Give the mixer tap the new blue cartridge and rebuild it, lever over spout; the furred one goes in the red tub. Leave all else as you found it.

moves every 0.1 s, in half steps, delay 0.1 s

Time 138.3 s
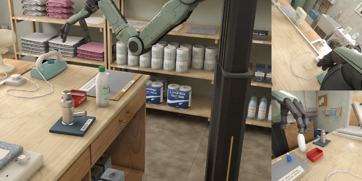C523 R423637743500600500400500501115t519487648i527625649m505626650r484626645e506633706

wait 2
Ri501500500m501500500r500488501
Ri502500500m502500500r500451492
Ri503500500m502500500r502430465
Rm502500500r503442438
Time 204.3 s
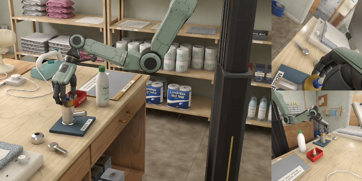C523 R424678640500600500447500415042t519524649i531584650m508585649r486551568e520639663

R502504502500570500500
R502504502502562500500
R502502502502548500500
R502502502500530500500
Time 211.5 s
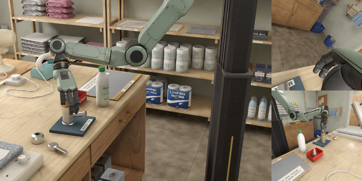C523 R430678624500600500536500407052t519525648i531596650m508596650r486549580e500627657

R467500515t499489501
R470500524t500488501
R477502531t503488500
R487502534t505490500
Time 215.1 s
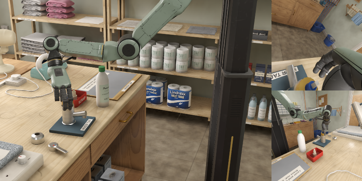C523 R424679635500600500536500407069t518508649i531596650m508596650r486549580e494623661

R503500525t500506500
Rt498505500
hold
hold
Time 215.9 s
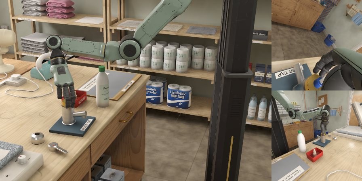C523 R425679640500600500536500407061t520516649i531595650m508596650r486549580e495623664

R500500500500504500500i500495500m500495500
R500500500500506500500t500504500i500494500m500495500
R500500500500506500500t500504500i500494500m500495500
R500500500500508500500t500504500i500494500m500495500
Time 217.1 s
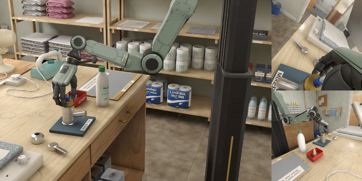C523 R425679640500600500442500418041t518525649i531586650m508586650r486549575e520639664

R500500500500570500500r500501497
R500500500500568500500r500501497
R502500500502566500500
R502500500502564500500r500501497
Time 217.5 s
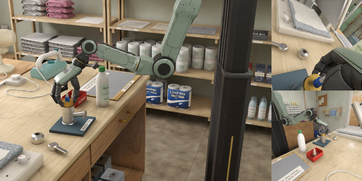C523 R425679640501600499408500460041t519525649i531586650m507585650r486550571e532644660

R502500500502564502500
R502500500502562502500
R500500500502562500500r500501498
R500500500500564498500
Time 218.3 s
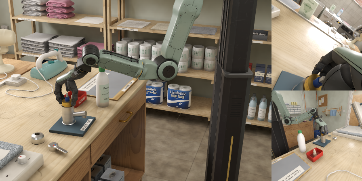C523 R425679640500600499417500555041t519525649i531585650m507585650r486552567e533644653

R500500500502556500500t503529492i498484496m500487496
R500500500500546500500
R502500500500538500500t504526493m500488496
R502500500500528498500t505522495i498487497m500490497
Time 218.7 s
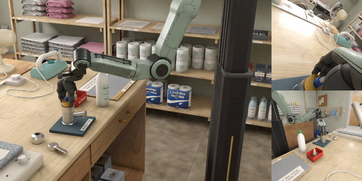C523 R425679640499600500445500584041t518525648i531585650m508585650r486552567e525640647

R500500500500520498500t505524494i498486497m500488496
R502500500500512500500t506527494i498485497m500487496
Rt506529493i498484497m499486496
Ri497484496
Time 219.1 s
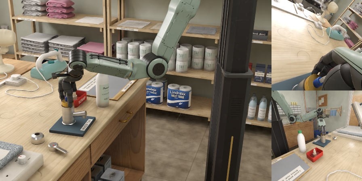C523 R425679640499600500456500590041t518525648i532585650m509586650r486552567e521638645

Rt507529493
R500500500500504498500
R502500500500514498500
R502500500500524500500
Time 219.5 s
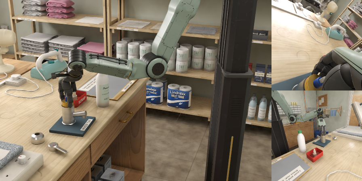C523 R424679640500600500458500591041t518525648i531585650m508585650r486552567e520638645

R502500500500528500500
R502500500500526500500
R502500500500516500500
hold
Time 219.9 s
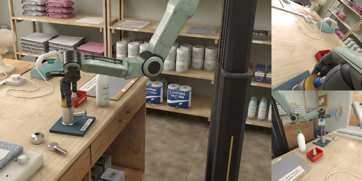C523 R424679640499600500475500597041t516525648i531584650m508586650r486552567e516636643

Rt510529493m500486495
hold
R502500500500504498500
R502500500500514498500
R502500500498526500500
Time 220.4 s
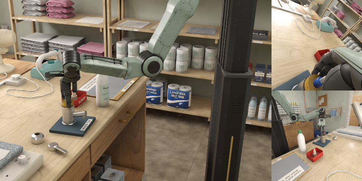C523 R424679640500600500476499597041t517525648i532584650m509586650r486552567e515635643

R502500500498530500500t511529493
R502500500500526500500
R502500500500518500500
hold
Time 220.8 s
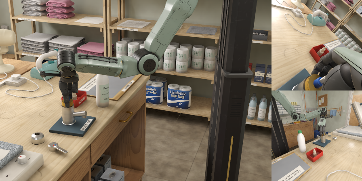C523 R424679640499600500494500600041t516525648i532584650m509586650r486552567e510632641

Rt513530492m499485495
hold
Rt511524495i497487497m499488496
R500498500500502500500t504509499i499495499m500495499
R500496500t500499500i500501500m501500500
R500496500m500501500
R500496500t501500500i500501500
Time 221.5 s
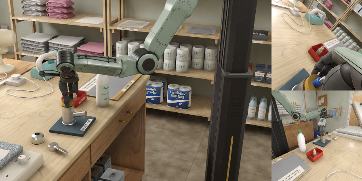C523 R424679640500600500496500600043t516523649i532585650m508586650r486552567e510632641

R500494500t501500500m500501500
R500492500500500500500t501498500i500502500m500503500
R500482500500496500500t501495500i499508500m500507500r500499503
R500466500500492500500t502492500i499511500m500509500r500497507
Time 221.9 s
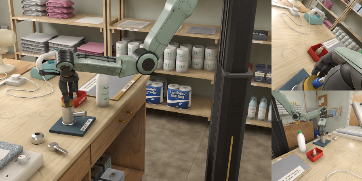C523 R424678640500600500497500600047t516522649i533587650m508589650r486552567e510632641

R498450498500484500500t502491500i499511500m500509500r500497508
R493442493500474500500t502491500i499509500m500509500r500498507
R483450477500476500500t501492500i499508500m500509500r500500505
R469464461500484500500r500500504
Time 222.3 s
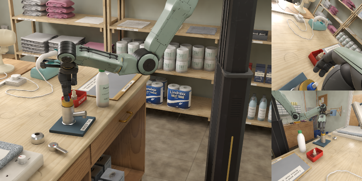C523 R424668639499600500484500599069t519512649i531600650m508600650r486548576e511632641

R460482452500484500500
R457498447500476500500
R459510448500472500500
R463518450500472500500
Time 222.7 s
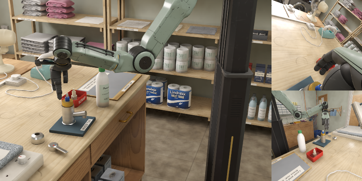C523 R416663630500600500469500595080t519507649i531605650m508606650r486548579e505628636

R464528454500474502500
R466538459500474502500
R470544459498472502500
R471550461498472502500
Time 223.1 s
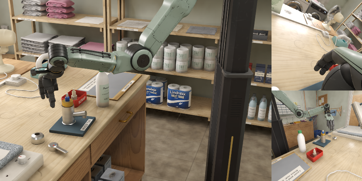C523 R408669619500600501450499587080t519507649i531605650m508606650r486548579e503625632

R473552466500472502500
R474552468500472502500
R474552468498474502500
R474554468498474502500
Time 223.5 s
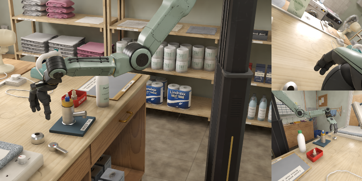C523 R401680611500600501432499574080t519507649i531605650m508606650r486548579e502623630

R479554475498474502500
R488550484498476502500
R495532493498486502500
hold
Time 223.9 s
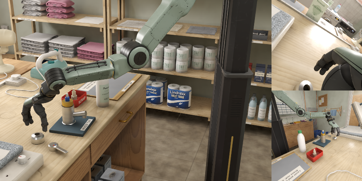C523 R397692605500600500419500559080t519507649i531605650m508606650r486548579e500621630

R500502500500500500500
hold
hold
R500512500t500502500m500499500
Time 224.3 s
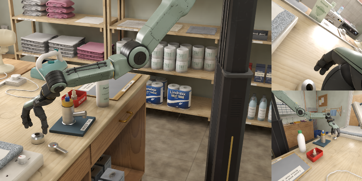C523 R397693605500600500418500558080t519507649i531605650m508606650r486548579e499621629

R502524500t500506500i500497500m500495500
R500532498
R500538498t500505500i500497500m500495500
R500536498t500504500i500497500m500495500
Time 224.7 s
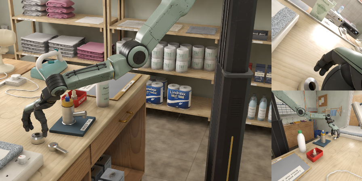C523 R397698605500600500418500558072t519511649i530603650m508602650r486548579e498620629

R500530500t500504500i500497500m500495500
R500520500t500504500i500496500m500494500
R502512502t500504500i500496500m500494500
R500504500t500503500i500496500m500494500
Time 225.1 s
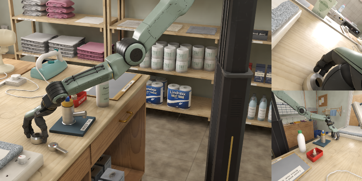C523 R397705605500600500418500558063t519516649i530599650m508596650r486548579e496617627

R500502500t500503500i500495500m500494500
Rt500504500i500495500m500494500
Rt500499500i500494500m500499500
Ri500494499m500500499
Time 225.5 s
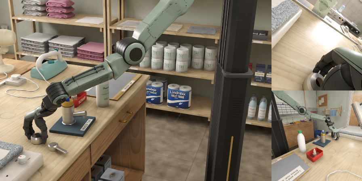C523 R397705605500600500418500558053t519519649i530593650m508589651r486548579e495616627

Ri500494500
Ri500494500
R500498500t501511499i500497499m500495499
R500486500500498500500t502531494i499488497m499486496r500501497
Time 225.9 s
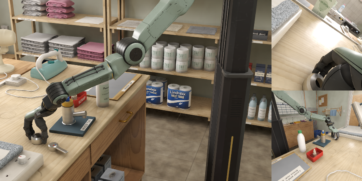C523 R397705605500600500418500558053t519517649i531587650m508589650r486548579e495616627

R500472500500496502500t504548486i498480494m499479493r500500496
R502456502500492500500t505550483i497475493m499476491
R503446505500486500500t505551482i497473492m499474490r500500497
R505440509500482500500r500500497
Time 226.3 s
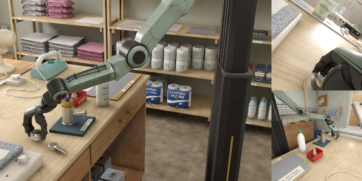C523 R397700605500600500416500555047t519521648i531587650m508587649r486548576e499621629

R514440516500480500500r500500497
R517438521500480500500r500501497
R522438527500480498500r500501497
R527438536500480498500
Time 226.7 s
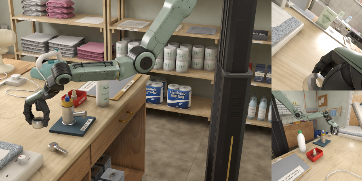C523 R399686608499600500409499542047t519521649i531587650m507587649r486549572e507629636

R532438541500478500500i497473492r500501497
R537436550500474500500
R542438557500472498500
R549448564500474498500r500502499
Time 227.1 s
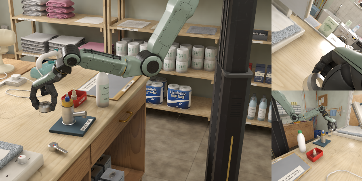C523 R406671617499600500403499525047t519521649i531587650m507587649r486550568e516636643

R553462568500474498500
R556480571500474498500
R553494568500476498500
R542500557500480498500
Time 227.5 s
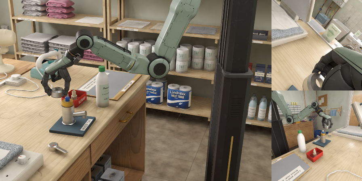C523 R418663631499600500400499505047t519521649i531587650m507587649r486552567e525641653

R529502539500486498500
R514502518
hold
hold
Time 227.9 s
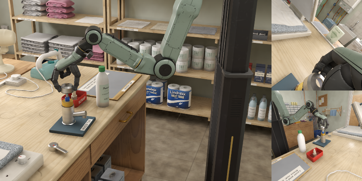C523 R425663640499600500400499494047t519521649i531587650m507587649r486552567e532643657

R496524499502500498500
R496544499504500499500
R498550498
R500544498502500500500
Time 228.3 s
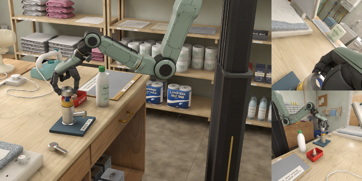C523 R424668640501600501400501494047t519521649i531587650m507587649r486552567e532644657

R500536500
R500526500
R500522500
R500520500
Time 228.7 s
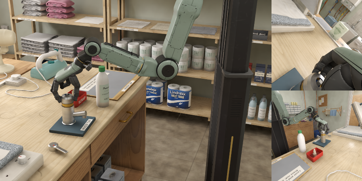C523 R424676640501600502400501494047t519521649i531587650m507587649r486552567e535644657

R500520500
R502522500
R502522500
R502532500
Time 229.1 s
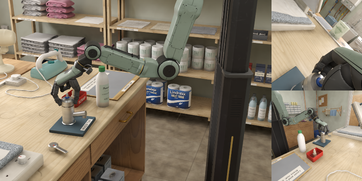C523 R424679640500600502400500494047t519521649i531587650m507587649r486552567e536645657

R502540500
R502544500
R502542500
Rt506553481i497476493m500477493
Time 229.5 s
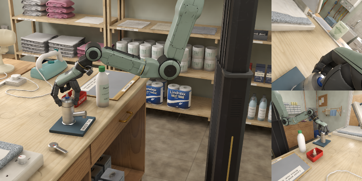C523 R424680640499600502400499494046t519520649i531585649m507585648r486552567e536645657

R504538501
hold
R504536501
R504528501
R504518501
R502508500
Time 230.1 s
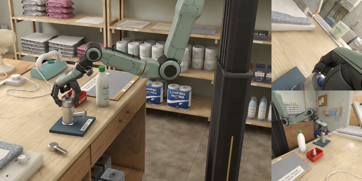C523 R424680640498600502400499494047t519520649i531585649m507585648r486552567e536645657

R504500501
R504496501
R502494500
hold
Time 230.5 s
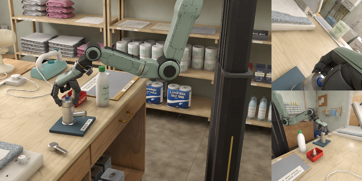C523 R424680640499600502400500494047t519520649i531586649m507586648r486552567e536645657

hold
R500498500t502528494i498487497m500487496
R500500500500500500500t500499500i500499500m500499500
Ri500501500m500501500
hold
R500498500t500501500i500501500
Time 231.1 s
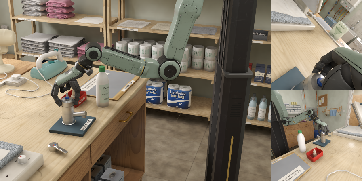C523 R424680640499600502400499494051t519517649i532587650m507587649r486552567e537645657

R500494500t500500499m500501500
R500480500t500496499i500505500m500505500r500500501
R500464500t501495499i499509500m500510500r500498505
R499442492500492498500t501494500i499511500m501512501r500499506
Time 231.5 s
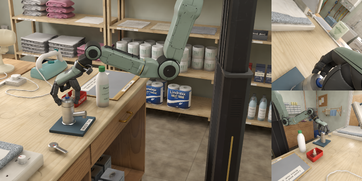C523 R424678640499600502400499494054t519516648i532589650m507589649r486552568e536645657

R497428479500482498500t501498501i499506500m501507501r500499506
R492440446498476500500t500501501i500502500m501502501r500499506
R488470415498474498500m500499500r500498505
R486500401500474498500r500498504
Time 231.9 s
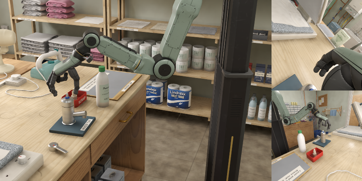C523 R423665634499600502401499483069t519512649i531599650m508600650r486550575e530643656

R486524399498472500500
R487544407498472500500
R488558415498472500500
R489568420496472499500
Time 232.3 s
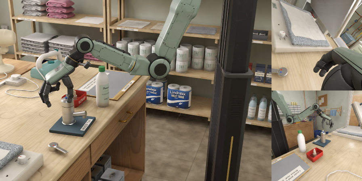C523 R420669612500600502407501463067t519513649i531599650m508599650r486548579e524640650

R489570422496474501500
R490574426498474502500
R491576434498474502500
R496570457498478502500
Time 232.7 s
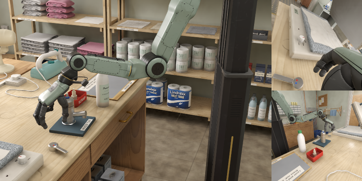C523 R418684595500600501417501444067t519513649i531599650m508599650r486548579e519638645

R499556480498484502500
R499534496
hold
R500500502498500500500
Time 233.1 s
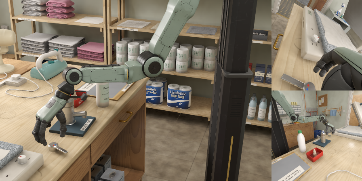C523 R417696588500600501425501434067t519513649i531599650m508599650r486548579e516636643

hold
hold
R502510502t500501500i500498500m500498500
R501520504t500505500i500495500m500495500
